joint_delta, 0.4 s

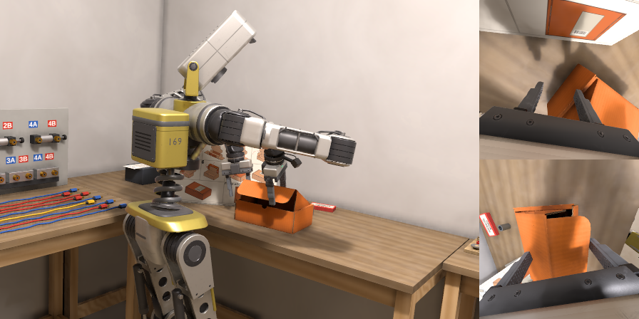R joints 79 51 -91 140 61 -84 154, 335 -131 128, 31 10 -94, -84 -43 -32, 110. L joints 103 33 -122 124 -102 53 -48, 349 78 81, 10 -19 -98, 62 -76 21, 60. Torso joints 465. Base. Camera -927 -1347 538, 65 74 -17, 75 -65 7

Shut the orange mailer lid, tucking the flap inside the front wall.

R490478499445481520472479 L496493498492506503497500 B500500500
